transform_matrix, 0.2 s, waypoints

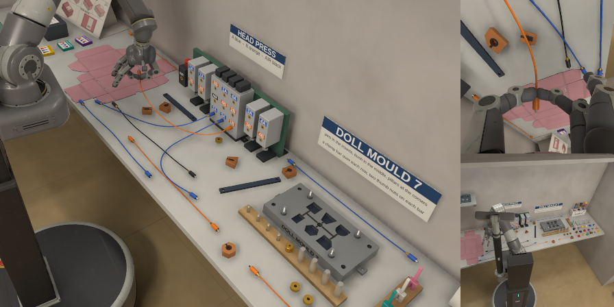R 511 271 122, -2 25 -97, -95 29 10, 0, tips 0 -13 158, 30 96 175, 0 8 160, -30 97 175. Base. Camera -28 -1224 1107, 42 62 -66, 86 -51 6
matrix: -0.305 -0.952 -0.025 0.511 -0.925 0.290 0.245 0.271 -0.226 0.098 -0.969 0.122; gripper: 0.000; thumb: 0.000 -0.013 0.158; index: 0.030 0.096 0.175; middle: 0.000 0.008 0.160; ring: -0.030 0.097 0.175
base: 0.000 0.000 0.000

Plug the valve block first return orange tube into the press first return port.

matrix: -0.540 -0.842 0.017 0.518 -0.811 0.525 0.258 0.245 -0.226 0.125 -0.966 0.128; thumb: 0.000 0.005 0.146; index: 0.030 0.095 0.176; middle: 0.000 -0.021 0.139; ring: -0.030 0.096 0.176
